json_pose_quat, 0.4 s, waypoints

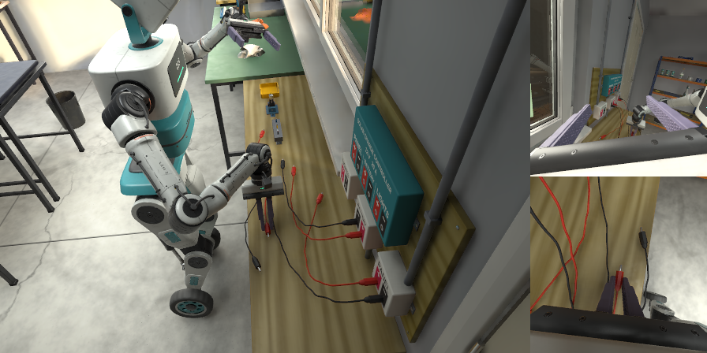R 388 -280 34, 3 -31 -95, -99 -11 0, 16. L 396 176 456, 38 -92 -7, -87 -39 32, 128. Base. Camera 448 -1023 948, -5 73 -68, 100 0 -7
{"right": {"position": [0.388, -0.280, 0.034], "rotation": [0.106, 0.737, -0.657, 0.117], "gripper": 0.016}, "left": {"position": [0.396, 0.176, 0.456], "rotation": [0.464, 0.666, -0.302, 0.500], "gripper": 0.128}, "base": [0.000, 0.000, 0.000]}

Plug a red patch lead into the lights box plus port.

{"right": {"position": [0.408, -0.260, 0.084], "rotation": [0.083, 0.850, -0.502, 0.137], "gripper": 0.000}, "left": {"position": [0.396, 0.177, 0.456]}}
